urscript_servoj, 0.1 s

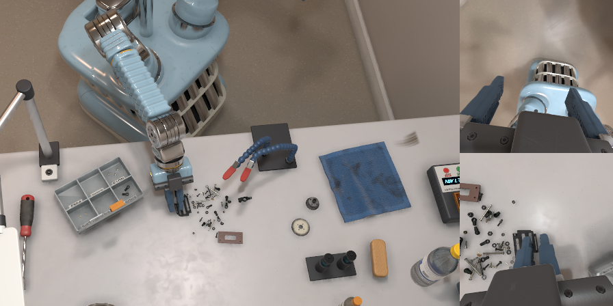R joints 11 8 -12 76 -25 59 16, 519 -542 23, 40 -30 -87, -60 -80 0, 13. L joints -26 10 -3 67 -19 110 18, 425 202 126, 0 0 -100, 0 -100 0, 94. Torso joints 186. Camera 825 -997 1429, -18 42 -89, 80 59 11
servoj([0.1918, 0.1404, -0.2035, 1.3238, -0.4391, 1.0366, 0.2840]) # right
rq_move(220) # right
servoj([-0.4608, 0.1734, -0.0589, 1.1768, -0.3309, 1.9150, 0.3088]) # left
rq_move(0) # left
set_torso([0.186])

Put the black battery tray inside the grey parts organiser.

servoj([0.1881, 0.1411, -0.2041, 1.3235, -0.4454, 1.0401, 0.2971]) # right
rq_move(231) # right
